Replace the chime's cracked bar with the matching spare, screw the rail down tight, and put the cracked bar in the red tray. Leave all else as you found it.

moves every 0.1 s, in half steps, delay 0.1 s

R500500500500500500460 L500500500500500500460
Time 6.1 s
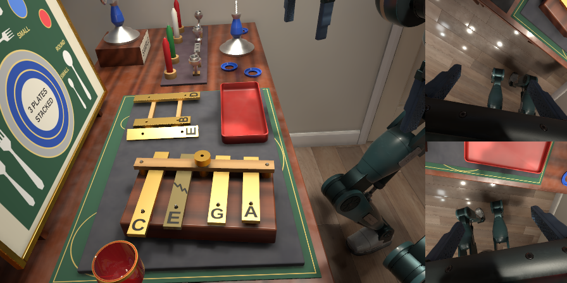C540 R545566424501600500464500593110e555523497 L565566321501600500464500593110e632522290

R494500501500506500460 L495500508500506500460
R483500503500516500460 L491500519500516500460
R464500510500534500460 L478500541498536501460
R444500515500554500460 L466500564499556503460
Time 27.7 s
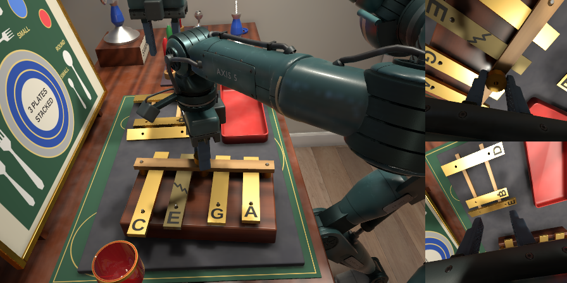C540 R470574419500600500600500491044e533525459 L489603363500600499466501594030e538540307

L500500500503390501500
L500500500503390501500
L500500500502390503500e503486501
L500500500502390503500
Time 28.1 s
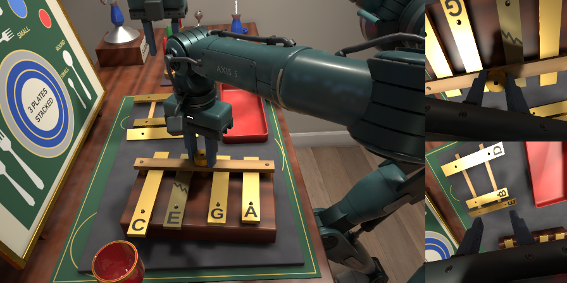C540 R470574419500600500600500491044e533525459 L489603363501600499409501542030e539538308

L500500500502390503500
L500500500501398502500e505484504
L500500500501436502500
L500500500501474502500
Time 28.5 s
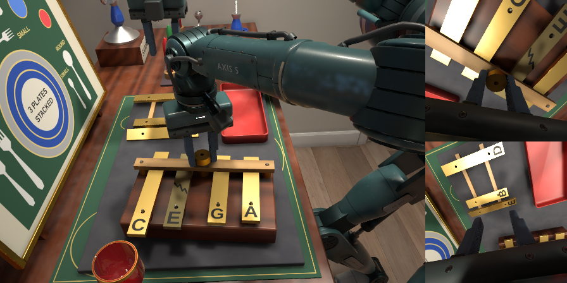C540 R469574419500600500600500491044e533525459 L489603363501600499406500467030e539535309

hold
hold
L500500500501544502510
L500500500501588502500
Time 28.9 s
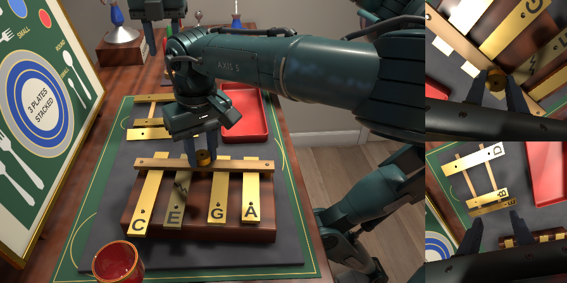C540 R469574419500600500600500491044e533525459 L489603363501600500410500456030e539535309

L500500500498608501500e499510494
L498500501498610501500
L498500501498610501500
L500500500500610500500e497510495
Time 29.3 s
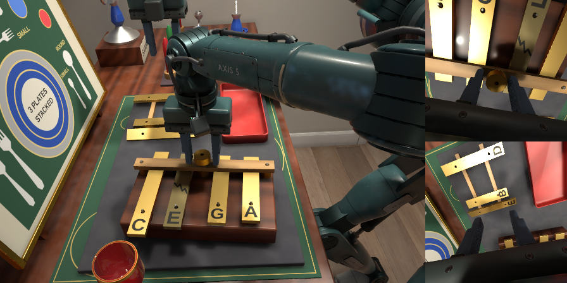C540 R470574419500600500600500491044e533525459 L489603363500600500403500523040e539537308

L500500500499610498500
L500500500497610499500
L500500500498608501500e496510498
L500500500500608500500
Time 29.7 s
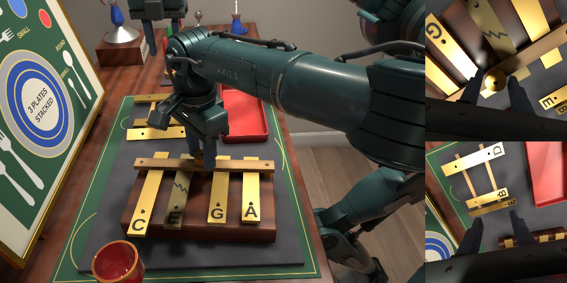C540 R470574419500600500600500491044e533525459 L489603364500600500448500586040e538540307

L500500500499610498500
L500502500497610499500e499510498
L500500500498610501500
L500500500500610500500e499504498
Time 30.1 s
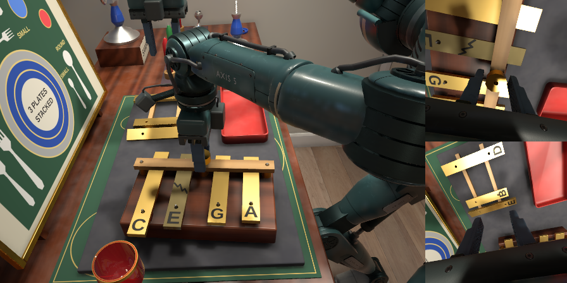C540 R469574419500600500600500491044e533525459 L489603363500600500523500597040e538542306

L500500500499610498500
L500500500497608499500
L500500500498608501500e499504498
L500500500498610501500
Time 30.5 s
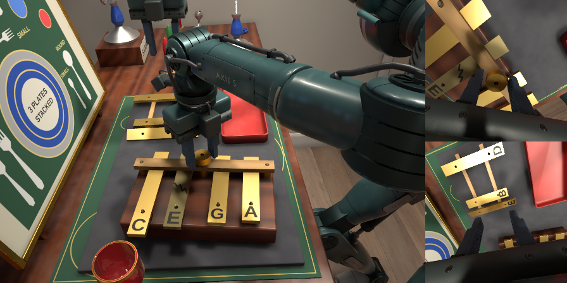C540 R470574419500600500600500491044e533525459 L489603363500600500585500552040e537544306

L500500500499610498500
L500502500499610498500
L500500500500610500500e499504498
L502500499498610501500
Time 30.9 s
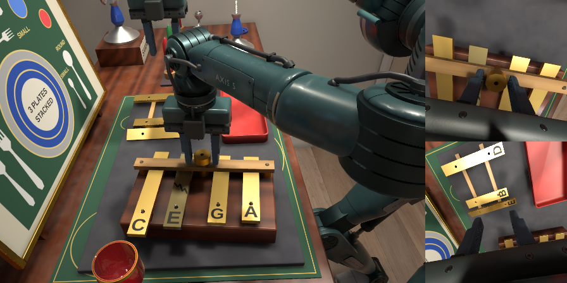C540 R470574419500600500600500491044e533525459 L489603364500600500597500476040e537546306

L500498500498608501500
L500500500498610501500e499504498
L499500498500610500500
L500500500499610498500
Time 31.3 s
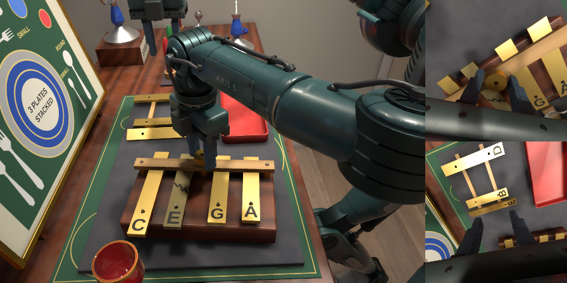C540 R469574419500600500600500491044e533525459 L489603364500600500552500415040e537546305

L500502500497610499500e499504503
L500500500498596501460
L500500500500522500500
L500500500502442499500
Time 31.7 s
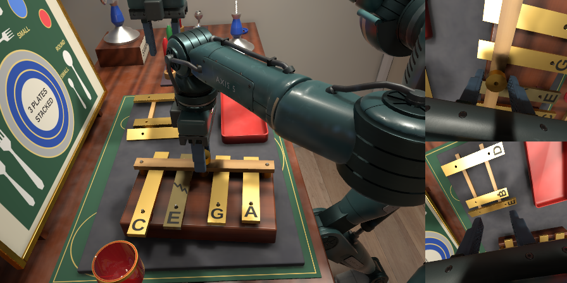C540 R470574419500600500600500491044e533525459 L489603363500600500479499402037e537547305

L500500500500400500500e503490501
L500500500501392502500
L500500500503392501500
L500500500503392501500
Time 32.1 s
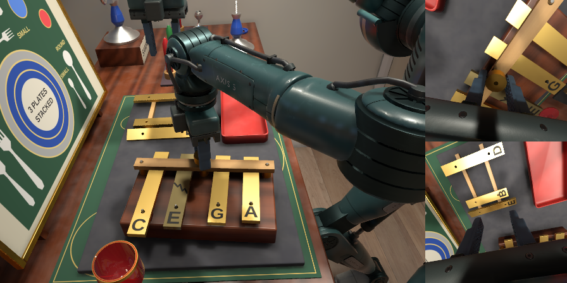C540 R470574419500600500600500491044e533525459 L489603363500600499534500406031e537546306

L500500500503390501500e499490503
L500500500503390501500
L500500500503392501500
L500500500503392501500
